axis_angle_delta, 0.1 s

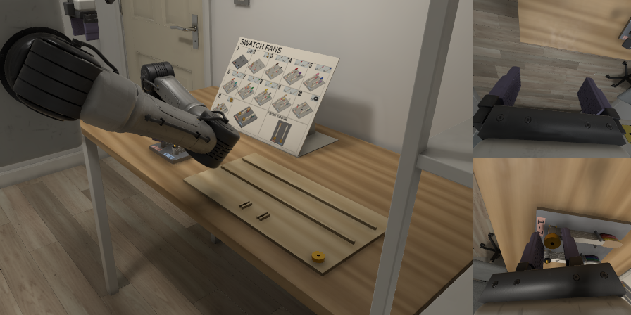R 403 136 52, 0 0 -100, 93 37 0, 31. L 332 443 304, 0 0 -100, 0 -100 0, 94. Base. Camera -146 -890 538, 56 70 -44, 78 -63 0

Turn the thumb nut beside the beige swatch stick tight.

right position: 0.1 0.1 0.1; rotation: 0.00 0.00 1.00 18.3; gripper: 3.8
left position: 0.0 0.0 0.0
base: 0.0 0.0 0.0
